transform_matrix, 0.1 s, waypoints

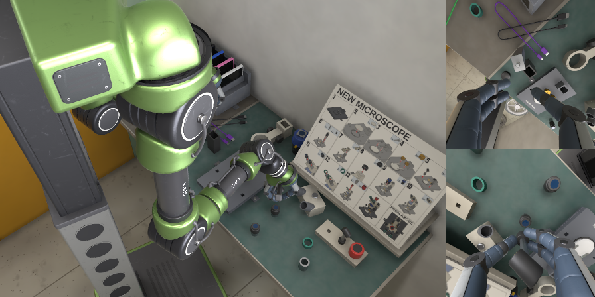R 430 -111 835, 8 2 -100, -83 55 -6, 11, tips 0 -13 144, 12 14 146, -12 15 146. L 356 261 930, -11 -9 -99, 82 -57 -4, 34, tips 0 26 146, 12 -25 147, -12 -26 147. Base. Camera -59 -692 1991, 28 56 -78, 89 -45 0
right matrix: -0.550 -0.832 0.079 0.430 -0.834 0.552 0.015 -0.111 -0.056 -0.058 -0.997 0.835; gripper: 0.011; thumb: 0.000 -0.013 0.144; index: 0.012 0.014 0.146; middle: -0.012 0.015 0.146
left matrix: 0.559 0.823 -0.106 0.356 0.818 -0.568 -0.092 0.261 -0.136 -0.035 -0.990 0.930; gripper: 0.034; thumb: 0.000 0.026 0.146; index: 0.012 -0.025 0.147; middle: -0.012 -0.026 0.147
base: 0.000 0.000 0.000

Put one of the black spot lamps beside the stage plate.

right matrix: -0.542 -0.840 0.038 0.376 -0.840 0.542 0.000 0.009 -0.021 -0.032 -0.999 0.827; gripper: 0.000; thumb: 0.000 0.002 0.138; index: 0.012 0.000 0.141; middle: -0.012 0.003 0.141
left matrix: 0.250 0.962 -0.107 0.366 0.932 -0.269 -0.241 0.292 -0.260 -0.039 -0.965 0.921; gripper: 0.035
base: 0.001 0.000 -0.001
